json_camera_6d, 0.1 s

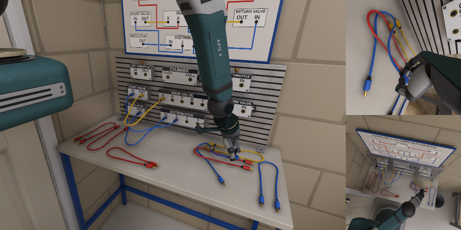R 221 161 656, 23 97 2, 43 -12 89, 1, tips 18 35 106, 20 57 107, 7 45 63. Camera 466, 2 -92 -39
{"arm": {"position": [0.221, 0.161, 0.656], "rotation": [-0.874, 0.191, 0.447, 0.431, -0.122, 0.894], "gripper": 0.001, "thumb": [0.018, 0.035, 0.106], "index": [0.020, 0.057, 0.107], "middle": [0.007, 0.045, 0.063]}}

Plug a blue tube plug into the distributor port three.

{"arm": {"position": [0.209, 0.153, 0.673], "rotation": [-0.912, 0.276, 0.302, 0.290, -0.083, 0.953], "gripper": 0.000, "thumb": [0.019, 0.043, 0.101], "index": [0.021, 0.049, 0.103], "middle": [0.007, 0.044, 0.063]}}
